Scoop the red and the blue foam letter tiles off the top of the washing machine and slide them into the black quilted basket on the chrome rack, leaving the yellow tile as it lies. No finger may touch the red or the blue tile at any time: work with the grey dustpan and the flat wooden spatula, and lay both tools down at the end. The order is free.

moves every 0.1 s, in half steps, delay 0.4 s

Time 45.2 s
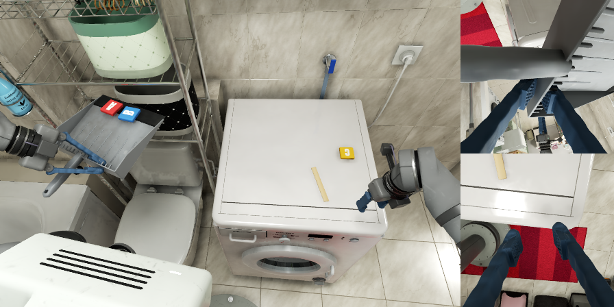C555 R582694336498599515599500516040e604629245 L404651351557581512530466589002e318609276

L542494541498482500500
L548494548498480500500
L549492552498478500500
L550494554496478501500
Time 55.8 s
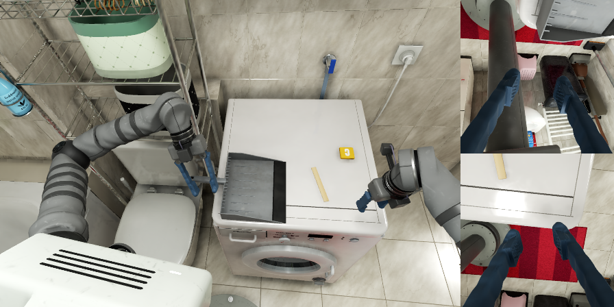C555 R582694336498599515599500516040e604629246 L465690350523584451597474502045e372660367

hold
hold
hold
hold
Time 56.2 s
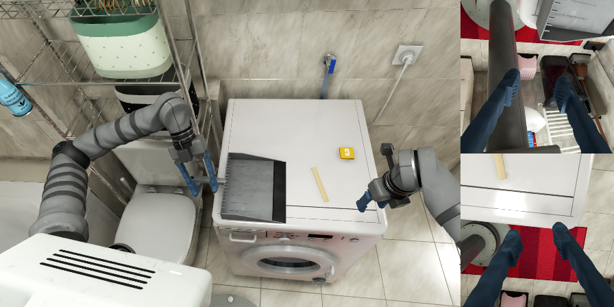C555 R582694336498599515599500516040e604629246 L465690350523584451597474502045e372660367

done
